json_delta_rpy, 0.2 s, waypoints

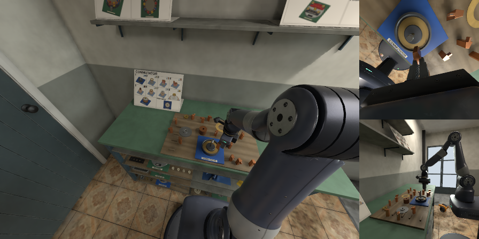R 422 13 112, 0 0 -100, 92 -39 0, 5. Base. Camera 20 171 690, 68 15 -72, 22 -98 0

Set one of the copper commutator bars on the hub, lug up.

{"arm": {"position": {"x": 0.4, "y": 0.4, "z": -9.3}, "rotation": {"roll": 0.0, "pitch": 0.0, "yaw": -0.5}, "grip": 0.00}}
